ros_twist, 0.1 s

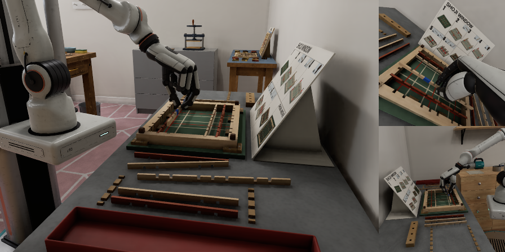R 496 142 70, 5 2 -100, 96 29 5, 1, tips 21 56 176, 34 78 178, 9 78 178, -14 59 81, -31 59 74. Camera 929 -645 314, -43 84 -34, 89 46 0

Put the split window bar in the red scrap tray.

twist: {linear: {x: 0.039, y: -0.072, z: 0.041}, angular: {x: 0.00, y: 0.00, z: 0.00}}
gripper: {position: 0.000}
thumb: {thumb_x: 0.000, thumb_y: 0.000, thumb_z: 0.000}
index: {index_x: -0.003, index_y: -0.014, index_z: -0.014}
middle: {middle_x: 0.000, middle_y: 0.000, middle_z: 0.000}
ring: {ring_x: 0.004, ring_y: 0.017, ring_z: -0.013}
little: {little_x: -0.005, little_y: 0.010, little_z: -0.016}
